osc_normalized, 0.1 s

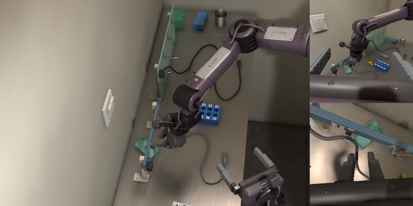R 612 -185 936, 43 -20 -88, 21 -93 31, 22. L 388 86 1219, 47 -88 -7, -88 -46 -9, 110. Camera 530 819 2381, 6 -63 -77, -100 -1 -7

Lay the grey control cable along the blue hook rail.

[-0.078, -0.060, -0.029, 0.074, -0.038, 0.012, 0.60, 0.000, 0.000, 0.000, 0.000, 0.000, 0.000, -1.00]
